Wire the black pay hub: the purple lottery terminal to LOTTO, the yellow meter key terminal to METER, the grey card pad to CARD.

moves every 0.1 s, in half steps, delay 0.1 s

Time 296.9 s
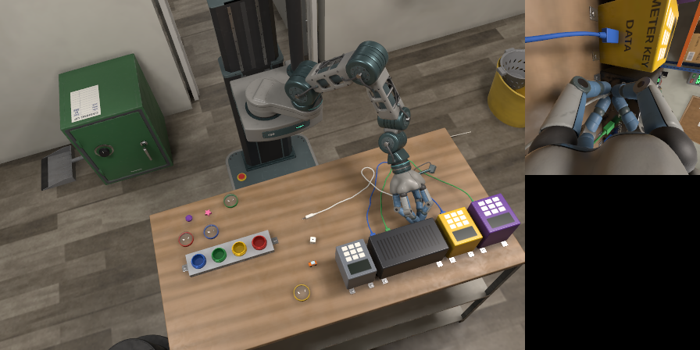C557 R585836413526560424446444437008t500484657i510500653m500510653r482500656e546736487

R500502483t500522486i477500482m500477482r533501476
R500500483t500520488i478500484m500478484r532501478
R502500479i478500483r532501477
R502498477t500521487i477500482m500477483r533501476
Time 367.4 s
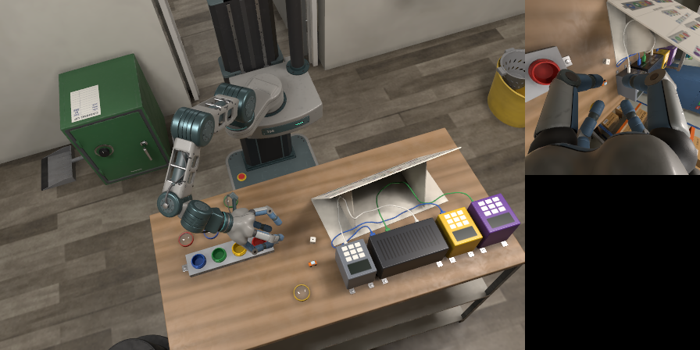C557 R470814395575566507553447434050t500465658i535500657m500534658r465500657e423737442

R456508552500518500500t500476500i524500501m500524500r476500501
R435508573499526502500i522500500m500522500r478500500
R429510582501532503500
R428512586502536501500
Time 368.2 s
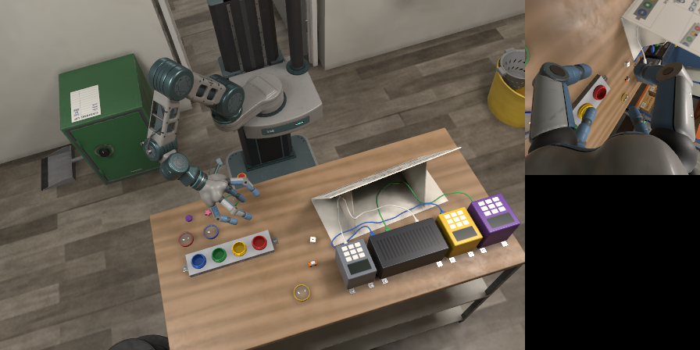C557 R445818423571566476522447418098t500442658i559500658m500558658r441500657e410720471

R428512586502538501500
R431512583502534501500
R437510574500528500500e461496584
R448510561500522500500e465502572
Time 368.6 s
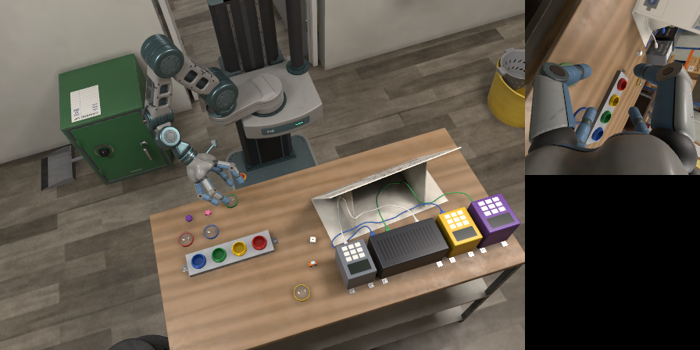C557 R430821440562567458499447415098t500442658i559500658m500558658r441500657e402716490

R460508547503516499500e474504556
R480504524
R493500508
hold
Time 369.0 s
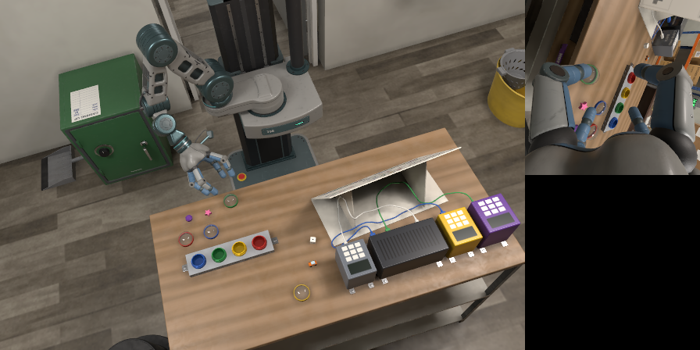C557 R423822448558567453491448415098t500442658i559500658m500558658r441500657e397716502

hold
hold
R512518492
R524538482
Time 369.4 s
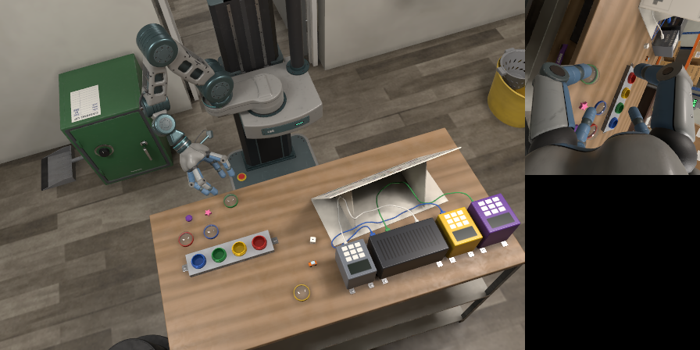C557 R423822448558567453491448415098t500442658i559500658m500558658r441500657e397716502

R535550477500500500500e476534452
R535552477e480538453
R531544482e486538458
R524538483e490532464
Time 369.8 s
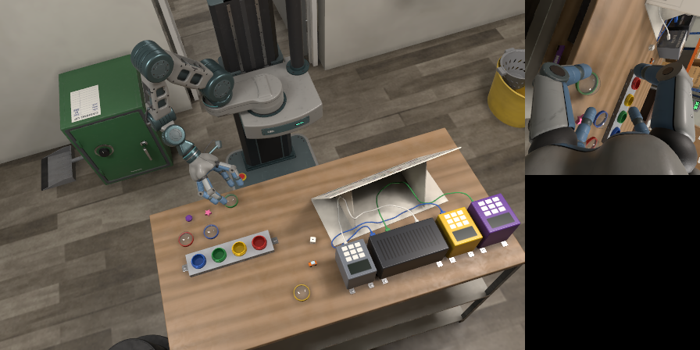C557 R430832443558567453491448415098t500442658i559500658m500558658r441500657e392723493

R516530487e495524474
R512524492
R508518495
R506514496
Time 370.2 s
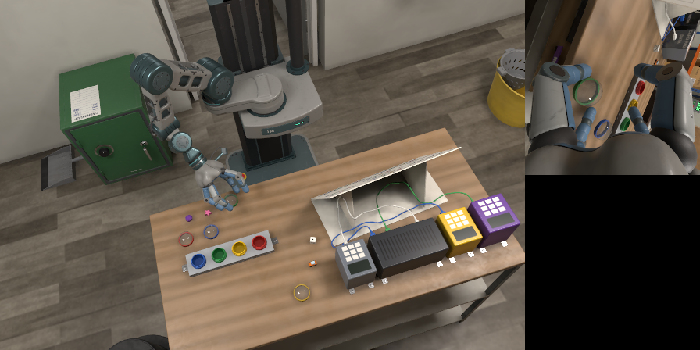C557 R433838441558567453491448415098t500442658i559500658m500558658r441500657e391729487

hold
R503508499
Rt500498500r497500501
hold
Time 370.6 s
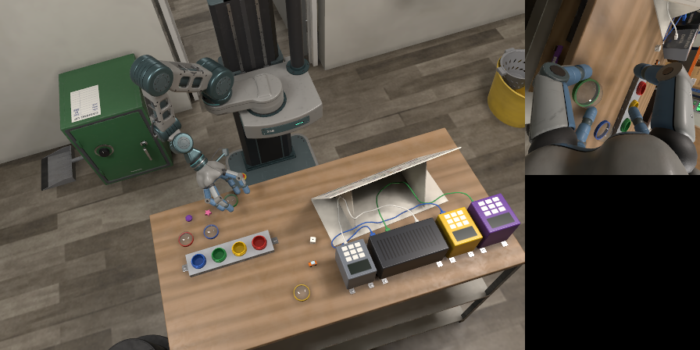C557 R434839441557567453491448415096t500443657i559500658m500558658r443500657e391729486

Rt500497500r496500501
R501508498t500511501i488500500m500488500r510500501
R500510500e497514503
R500510500t500505500i489500500m500489499r505500500e495514502
R499506504t500501500r501500500e497510507
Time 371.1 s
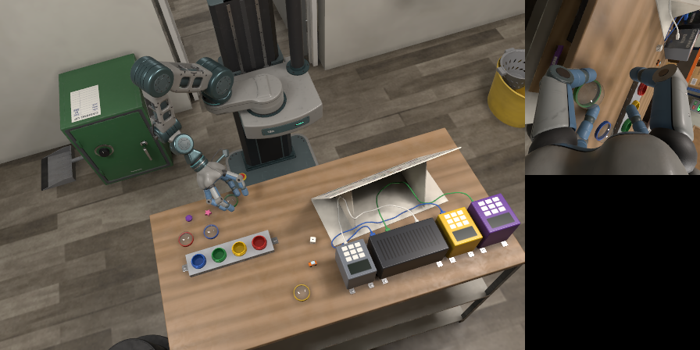C557 R433840440557567453492448415078t500452658i550500658m500549658r453500658e391730486

R499506504t500503499i497500499m500497499r504500499
R497508503t500507499i494500499m500493499r509500499
Ri495500499m500494499
R497508501t500505499r507500499
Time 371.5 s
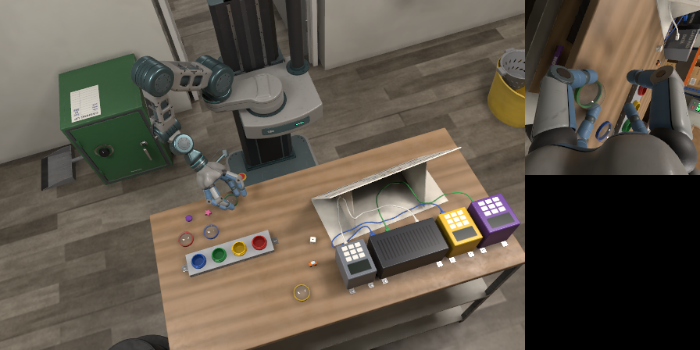C557 R433840441558567453491448415069t500454657i544500657m500543657r455500657e390731487

Rt500504499i499500499m500499499r505500499
Rt500502499i502500500m500502500r503500499
Rt500501500i504500501m500504501r502500500
Rm500504501r501500500
R499502502t500503500i499500500m500499500r505500500
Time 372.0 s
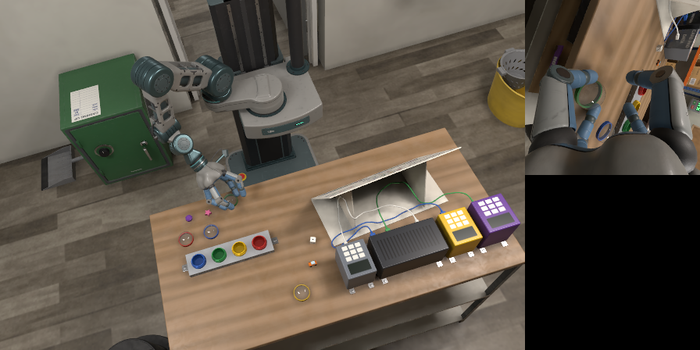C557 R433840441558567453491448415069t500454657i544500657m500543657r455500657e390732487

R499492502t500504500i497500499m500497499r506500499
R499476502
R500454500e528464539
R502456501t500504499i501500500m500500501r506500499e529468541
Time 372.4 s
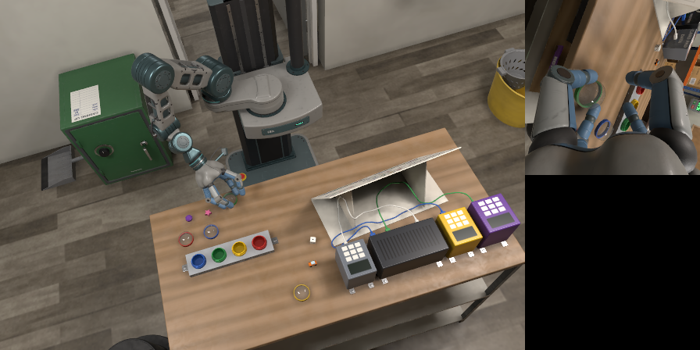C557 R433837441558567453491448415068t500454657i542500656m500541656r454500657e391729488

R501474503t500503499i502500500m500502500r504500499
R500494500t500502500i503500501m500503501r503500500
hold
Rt500504499i499500500m500499500r506500499
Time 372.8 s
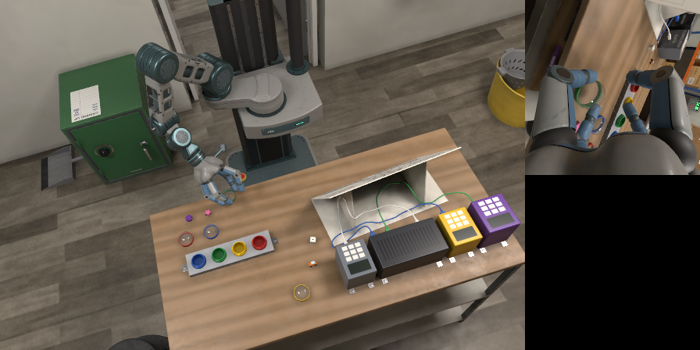C557 R433833441558567453491448415070t500453657i544500657m500543657r454500657e395725494

R504500501t500505499i497500499m500497499r508500498
R527498508500496500500
R555494517500492500500i499500500m500499500r506500499e531494508
R582492526500488500500t500503499i501500500m500501500r505500499e549490513
